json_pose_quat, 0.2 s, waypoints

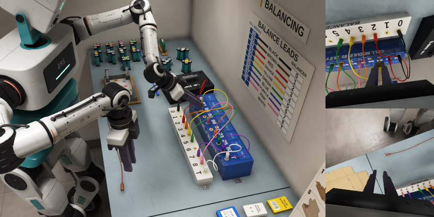R 459 -220 193, 9 0 -100, 0 100 0, 24. L 609 220 126, 65 34 -68, -47 88 -1, 10. Base. Camera 730 -879 982, -19 75 -63, 97 25 0
{"right": {"position": [0.459, -0.220, 0.193], "rotation": [0.045, 0.000, 0.999, 0.000], "gripper": 0.024}, "left": {"position": [0.609, 0.220, 0.126], "rotation": [0.390, -0.222, 0.889, 0.093], "gripper": 0.010}, "base": [0.000, 0.000, 0.000]}

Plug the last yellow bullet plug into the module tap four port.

{"right": {"position": [0.460, -0.220, 0.193]}, "left": {"position": [0.609, 0.220, 0.119], "rotation": [0.398, -0.221, 0.885, 0.096], "gripper": 0.001}}
